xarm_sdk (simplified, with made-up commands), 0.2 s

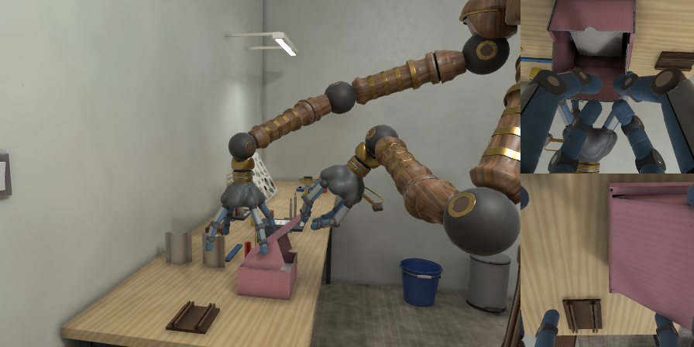R 778 -8 140, -1 0 -100, -71 71 1, 195, tips 0 -113 177, 114 -1 177, -1 114 177, -113 0 177. L 569 41 230, 62 -10 -78, -52 69 -50, 26, tips 0 23 179, 22 0 179, 0 -23 179, -22 0 179. Base. Camera 474 1147 514, 21 -97 -14, -98 -21 0
right.set_servo_cartesian([778.0, -7.8, 140.1, 179.5, -0.4, -135.0])
right.set_gripper_position(850)
right.move_thumb(0.0, -112.6, 177.0)
right.move_index(114.2, -1.2, 176.7)
right.move_middle(-0.8, 114.0, 176.9)
right.move_ring(-113.0, -0.1, 177.1)
left.set_servo_cartesian([568.8, 40.6, 229.7, -147.3, 21.9, -129.7])
left.set_gripper_position(113)
left.move_thumb(0.0, 22.8, 178.5)
left.move_index(22.2, -0.1, 178.7)
left.move_middle(0.1, -22.7, 178.7)
left.move_ring(-22.2, -0.1, 179.1)
base.move(0.0, 0.0, 0.0)

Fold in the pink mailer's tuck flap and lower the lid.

right.set_servo_cartesian([776.2, -7.4, 134.0, 179.9, 0.0, -135.1])
right.set_gripper_position(836)
right.move_thumb(0.0, -112.0, 177.0)
right.move_index(100.3, 5.6, 181.6)
right.move_middle(5.5, 104.4, 180.2)
left.set_servo_cartesian([586.6, 30.4, 244.0, -156.4, 17.9, -132.3])
left.set_gripper_position(114)
left.move_thumb(0.0, 23.6, 178.6)
left.move_index(22.3, -0.2, 178.7)
left.move_middle(-0.2, -23.3, 178.9)
left.move_ring(-22.1, -0.2, 179.1)
base.move(0.0, 0.1, 0.0)
